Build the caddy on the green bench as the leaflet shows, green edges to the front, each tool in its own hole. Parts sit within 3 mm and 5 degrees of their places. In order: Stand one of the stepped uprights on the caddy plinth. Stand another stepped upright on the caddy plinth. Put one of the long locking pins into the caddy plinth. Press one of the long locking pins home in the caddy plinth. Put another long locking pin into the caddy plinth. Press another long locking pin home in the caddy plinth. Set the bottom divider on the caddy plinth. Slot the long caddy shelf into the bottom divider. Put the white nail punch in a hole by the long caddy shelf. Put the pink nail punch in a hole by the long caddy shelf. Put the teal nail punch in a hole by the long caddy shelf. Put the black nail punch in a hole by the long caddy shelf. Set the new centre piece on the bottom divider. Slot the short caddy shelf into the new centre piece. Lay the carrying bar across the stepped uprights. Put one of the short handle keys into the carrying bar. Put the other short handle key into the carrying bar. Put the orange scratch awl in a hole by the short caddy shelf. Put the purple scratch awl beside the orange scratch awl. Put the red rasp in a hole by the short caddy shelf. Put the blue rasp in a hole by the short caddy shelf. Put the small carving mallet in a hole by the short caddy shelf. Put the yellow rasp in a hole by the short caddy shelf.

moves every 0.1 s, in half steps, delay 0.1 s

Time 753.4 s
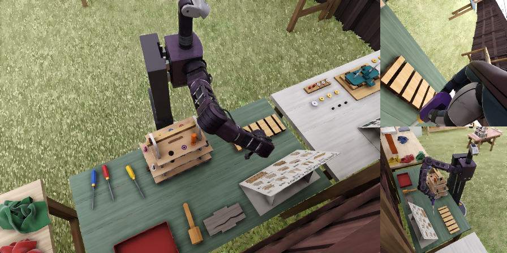C561 R579759376536593507481500598012t513522604i513554606m506538553r492536547l481535543e516682361

R525442535500538513500
R524442532500538513500
R524442532501538512500
R522444531501538512500
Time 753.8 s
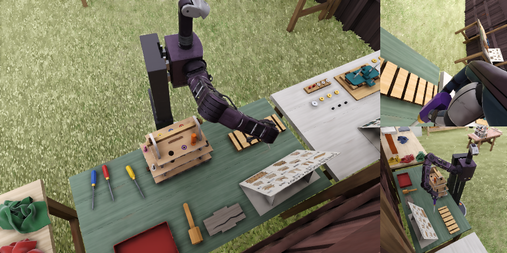C561 R584747382527596498507500600012t513522604i513554605m506538553r492536547l481535543e516671367

R521444529504538511500
R521444529504538511500
R521444526505538512500e498464530
R521446526505538512500e496472525
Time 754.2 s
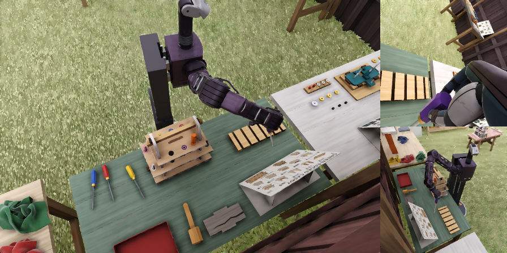C561 R588736387518598494533500594012t513522604i513554605m506538553r492536547l481535543e517662374

R520446523506538510500e493476523
R520446523504538509500e494476526
R519446525505538507500e494476526
R519446525507538508500e496476527
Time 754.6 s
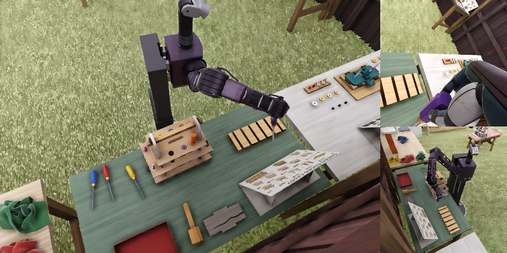C561 R592726391510599494557500582012t513522604i513554605m506538553r492536547l481535543e516657380

R518446522507538508500e496476527
R517448520508538506500e496478527
R518448518508538506500e492486516
R518448518510538507500e490496506
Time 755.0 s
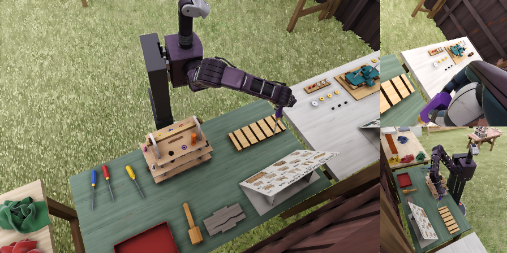C561 R595715395503600498577499564012t513522604i513554605m506538553r492536547l481535543e514652385

R518448518509538504500e489500499
R515448519509538504500e489500499
R515448519509538504500e492500498
R514450516510538503500e496500500
